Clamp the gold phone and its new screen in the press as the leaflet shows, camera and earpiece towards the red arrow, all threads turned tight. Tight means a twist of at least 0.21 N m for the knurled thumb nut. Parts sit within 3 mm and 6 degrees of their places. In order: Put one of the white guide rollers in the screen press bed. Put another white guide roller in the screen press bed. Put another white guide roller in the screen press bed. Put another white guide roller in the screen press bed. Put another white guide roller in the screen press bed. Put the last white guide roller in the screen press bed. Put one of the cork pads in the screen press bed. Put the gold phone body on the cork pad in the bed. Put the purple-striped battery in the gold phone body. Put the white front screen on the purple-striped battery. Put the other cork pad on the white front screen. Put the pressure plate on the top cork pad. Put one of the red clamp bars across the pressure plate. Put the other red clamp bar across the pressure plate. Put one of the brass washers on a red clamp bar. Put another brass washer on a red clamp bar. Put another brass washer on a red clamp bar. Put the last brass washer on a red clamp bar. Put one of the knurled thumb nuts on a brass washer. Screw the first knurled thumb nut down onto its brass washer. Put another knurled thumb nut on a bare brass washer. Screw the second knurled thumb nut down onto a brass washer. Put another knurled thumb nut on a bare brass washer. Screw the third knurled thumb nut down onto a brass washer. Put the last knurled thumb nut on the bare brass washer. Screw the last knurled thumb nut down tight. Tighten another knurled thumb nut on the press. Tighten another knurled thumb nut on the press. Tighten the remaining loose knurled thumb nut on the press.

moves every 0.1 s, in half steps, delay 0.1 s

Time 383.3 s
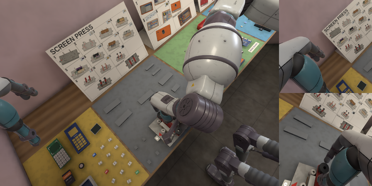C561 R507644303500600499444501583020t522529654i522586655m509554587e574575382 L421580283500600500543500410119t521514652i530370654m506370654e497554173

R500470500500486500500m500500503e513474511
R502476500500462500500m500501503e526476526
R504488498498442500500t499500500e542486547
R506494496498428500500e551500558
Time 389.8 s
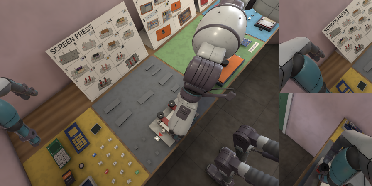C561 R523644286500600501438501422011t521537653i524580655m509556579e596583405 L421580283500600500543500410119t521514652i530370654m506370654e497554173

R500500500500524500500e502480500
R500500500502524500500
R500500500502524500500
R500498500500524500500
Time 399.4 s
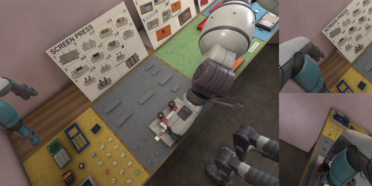C561 R523644286501600500422501437010t521536653i523579655m509554587e596577404 L421580283500600500543500410119t521514652i530370654m506370654e497554172

hold
Rm500500496
hold
R500500500500508500500m500500497
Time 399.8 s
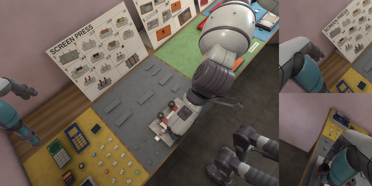C561 R523644286501600500422501437010t521536653i523579655m509554583e596577404 L421580283500600500543500410119t521514652i530370654m506370654e497554172

R500500500500524500500t504529490m500501498
R500498500502532500500
R500498500502530500500
R500500502500526500500e491494491
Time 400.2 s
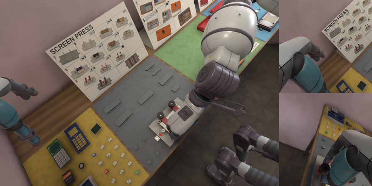C561 R523644286501600500413501450011t519536653i523579655m509555579e594577403 L421580283500600500543500410119t521514652i530370654m506370654e498554172

R500500502500526500500
R500498502502524500500
R500498502502524500500
R500500502502522500500t509529490i505472490m500501499
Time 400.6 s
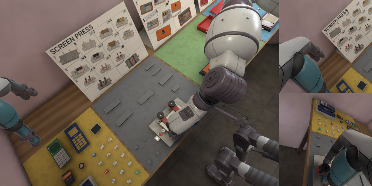C561 R523644286501600500407501464011t518536653i523579655m509555579e593576401 L421580283500600500543500410119t521514652i530370654m506370654e497554172

R500500504500516500500
R500498502500510500500
R500500502502508500500
R500500502502508500500
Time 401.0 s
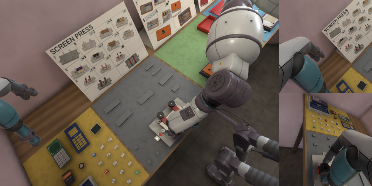C561 R523644286501600499403501476011t519537653i525579655m509556579e592576400 L421580283500600500543500410119t521514652i530370654m506370654e497554173

R500498502502510500500
R500500502500514500500e491490489
R500500502500518500500t509529490
R500498502502522500500
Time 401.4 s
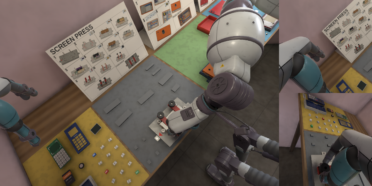C561 R523644286501600500402501482011t519536653i525579655m509556579e590576399 L421580283500600500543500410119t521514652i530370654m506370654e497554172

R500500502502524500500
R500500502500522500500t512529490
R500500500500494500500
R500500502
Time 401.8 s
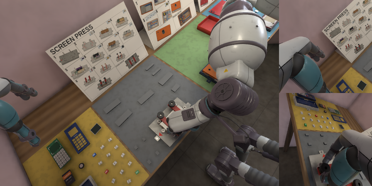C561 R523644286500600499400500497011t517536653i526579655m509556579e588575397 L421580283500600500543500410119t521514652i530370654m506370654e497554172

hold
Rt513530490
hold
Rt509520494i501481494
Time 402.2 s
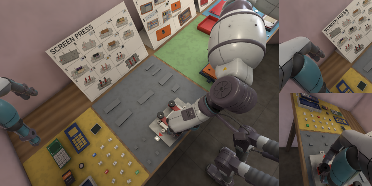C561 R523644286500600500400500490011t518536653i525579655m509556579e589576398 L421580283500600500543500410119t521514652i530370654m506370654e497554173

Rt502505499i500495499
Rt500499500i500501500
hold
Rt501500500
Rt501499500i500500499
Rt501497500i500503500
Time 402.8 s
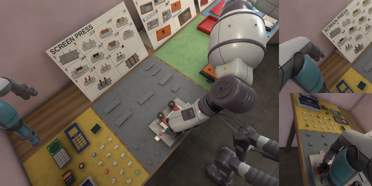C561 R523644286501600500400501491015t518534653i525581655m509556579e589576398 L421580283500600500543500410119t521514652i530370654m506370654e497554173

Rt502495500i498505500m500499505
Rt503497500i498505500m500498509
Ri498502500m500498509
R500494500t502499500i499501500m499500507
R500480500500496500500i499500500m499500505
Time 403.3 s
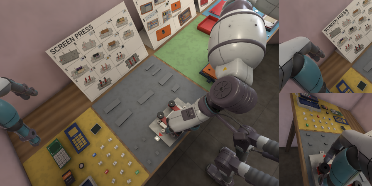C561 R523644286501600500400501491020t520530653i523587655m509554587e589576397 L421580283500600500543500410119t521514652i530370654m506370654e497554173

R498470502500484500500m500500503e517478513
R499472510500462500500m500500502e534486527
R498480520500442500500m500500502e549484538
R497486532498436500500e557480542
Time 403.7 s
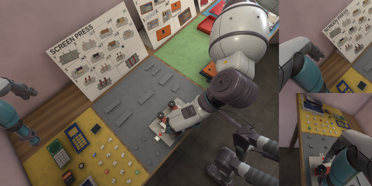C561 R523639287501600501404501472021t521529653i523587655m509554592e595572402 L421580283500600500543500410119t521514652i530370654m506370654e497554172

R493488543496438500500
R494490553496440500500
R493496561498444498500
R491496565498446498500e535558531
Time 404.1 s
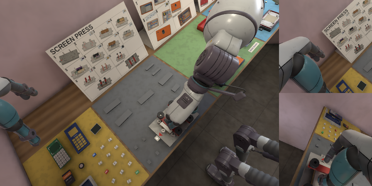C561 R522637295500600501422501437021t521529653i523587655m508554593e603571408 L421580283500600500543500410119t521514652i530370654m506370654e498553172

R491498563498444498500e524582526
R493502561498438498500e511584515
R492502557500436500500e496564500
R496508546500432498500e481554489
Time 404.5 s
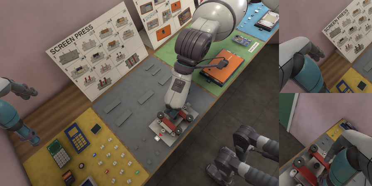C561 R520636308500600500454500411021t521529653i523587655m508554593e608585413 L421580283500600500543500410119t521514652i530370654m506370654e497554172

R497510532500434498500e468544480
R497510518500448498500e464530477
R498510506502466498500e470516480
R498504502502484498500e485504489
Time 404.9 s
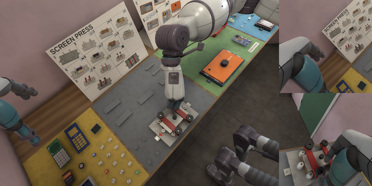C561 R520638315500600499496499400021t521529653i523587655m508554593e604595410 L421580283500600500543500410119t521514652i530370654m506370654e497554173

hold
hold
R502502500
hold
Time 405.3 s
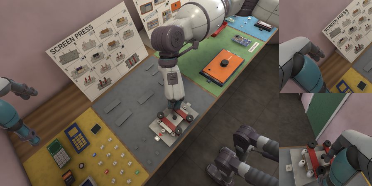C561 R520638315500600500503500400021t521529653i523587655m508554593e602595409 L421580283500600500543500410119t521514652i530370654m506370654e498554172

R500502500500498500500
R500508500
R500518500502498502500
R500526500504498502500
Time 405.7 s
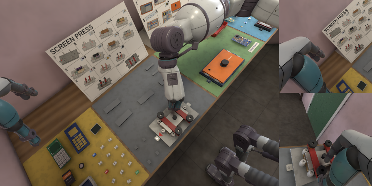C561 R520640316500600501505501400021t521529653i523587655m508554593e602596409 L421580283500600500543500410119t521514652i530370654m506370654e498554172

R500526498
R500518498
hold
hold
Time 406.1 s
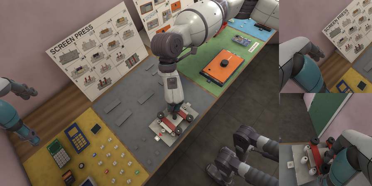C561 R520644315500600502505502400021t521529653i523587655m508554593e602598408 L421580283500600500543500410119t521514652i530370654m506370654e497554172

Ri500498500
Rt500504500i500495500
Rt500507500i501492500
Rt500510500i501490500
Rt500510500i500497500
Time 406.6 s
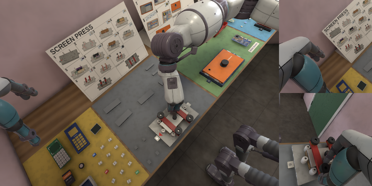C561 R520644315500600502505502400014t521534653i523582655m508554593e602598409 L421580283500600500543500410119t521514652i530370654m506370654e498554172

Rt500505498i501491497m500500499
Rt501516494i503481493m500500496
Rt503526491i505471489
Rt503526491m500500496
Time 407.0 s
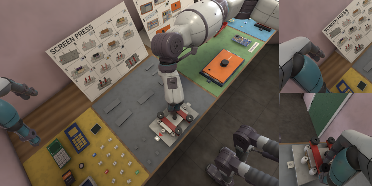C561 R520644315500600502505502400011t521535653i523579655m508554590e602598409 L421580283500600500543500410119t521514652i530370654m506370654e498554172

Rt503527491i505472490m500500496
Rm500500496
Rm500500496
Rm500500496
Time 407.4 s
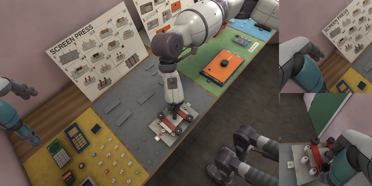C561 R520644315500600502505502400011t522536653i524579655m509554585e602598409 L421580283500600500543500410119t521514652i530370654m506370654e498554172

Rt502519494i503479493m500500496
R498500502500512500500t501512497i501486496m500500496
R498500502500528500500t501511497i501487496m500500496e519486515
R500500502500536500500i501486496m500501497
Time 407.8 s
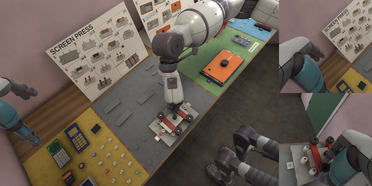C561 R519644315500600502496502400011t521536653i524580655m509554580e604597410 L421580283500600500543500410119t521514652i530370654m506370654e497554172

R500500500500540500500t502515496i502483495
R498500502500536502500t504518495i503480494m500501500
R498500502500530502500t505521494i504477492e523478514
R498500502500526500500t505524493i504474491
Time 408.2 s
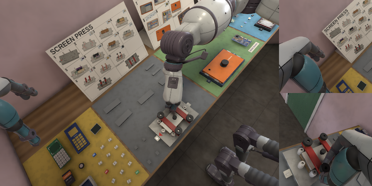C561 R520644315500600502474502404011t520536652i524579655m509555578e608595413 L421580283500600500543500410119t521514652i530370654m506370654e497554173

R498500502500524500500t505526492i504472490
R500500502500524502500t506527491
R500500502500524502500
R500500502500526500500
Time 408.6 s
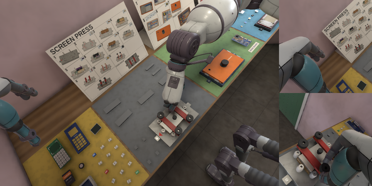C561 R519644315500600502457502410011t520536652i525579655m509556579e611591414 L421580283500600500543500410119t521514652i530370654m506370654e497554172

R498500502500526500500e513476507
R500500502500524500500
R500500502500524500500
R500500502500524500500
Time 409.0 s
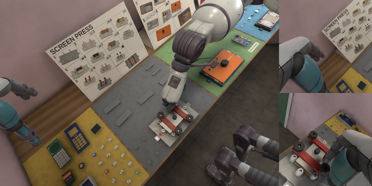C561 R519644315501600501440502420011t520536652i525579655m509556579e613586416 L421580283500600500543500410119t521514652i530370654m506370654e497554172

R500500502502524502500
R500500502502526502500
R500500502500526500500e506476502
R500500504500524500500t508527491
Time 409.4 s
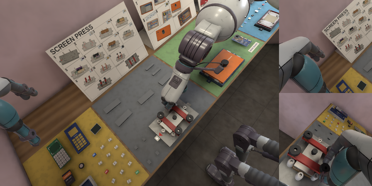C561 R519644315501600501427502432011t520536652i525579655m509556579e615582416 L421580283500600500543500410119t521514652i530370654m506370654e497554173

R500500504502524500500
R500500502502524500500
R500500502500524500500
R500500502500526500500
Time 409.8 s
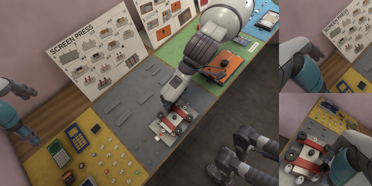C561 R519644315501600501418502443011t521536653i525579655m509556579e615580416 L421580283500600500543500410119t521514652i530370654m506370654e497554172

R500500502502526500500
R500500502502524500500
R502500502500524500500e498488498
R502500502500524500500
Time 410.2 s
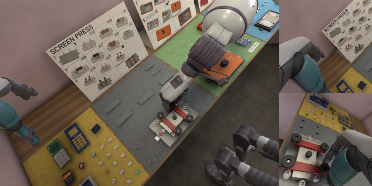C561 R519644316501600501409502458011t522536653i525579655m509556579e614579416 L421580283500600500543500410119t521514652i530370654m506370654e497554173

R500500502502524500500
R500500502502524500500
R502500502502526500500
R502500502502526500500
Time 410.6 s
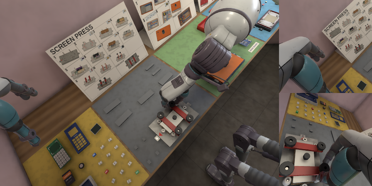C561 R519644316501600501403501475011t522536653i525579655m509556579e613578415 L421580283500600500543500410119t521514652i530370654m506370654e497554173

R500500502502524500500
R500500502500524498500e485488489
R502500502500524498500
R502500502502524500500
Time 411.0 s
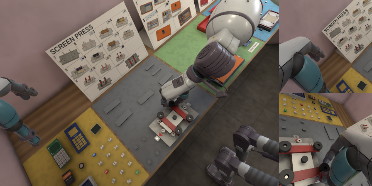C561 R519644316502600500400502492011t522536653i525579655m509556579e611577414 L421580283500600500543500410119t521514652i530370654m506370654e497554173

R502500502502524500500
R502500502502524500500
R502500502502526498500
R502500502502526498500
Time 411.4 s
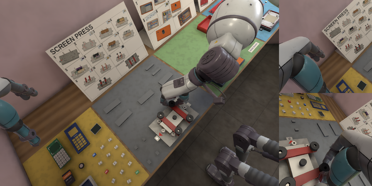C561 R519644316501600500400501509011t522536653i525579655m509556579e607577412 L421580283500600500543500410119t521514652i530370654m506370654e497554172

R502500502502524500500
R502500502502524500500e481488487
R502500502500524498500
R502500502500524498500
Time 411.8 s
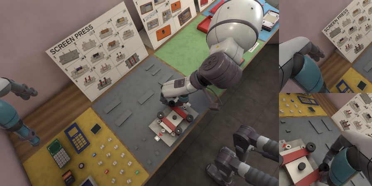C561 R519644316501600500404501526011t523536653i525579655m509556579e603576409 L421580283500600500543500410119t521514652i530370654m506370654e497554172

R502500502502524498500
R502500502502526500500
R502500502502526500500
R502500502502524498500
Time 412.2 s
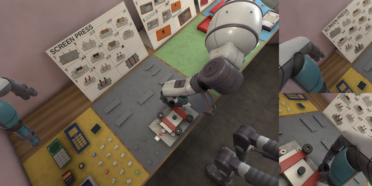C561 R519644316501600500410501543011t523536653i525579655m509556579e599576406 L421580283500600500543500410119t521514652i530370654m506370654e497554173

R502500502502524498500e479490484
R502500502500524498500
R502500502500526498500
R502500502502526498500
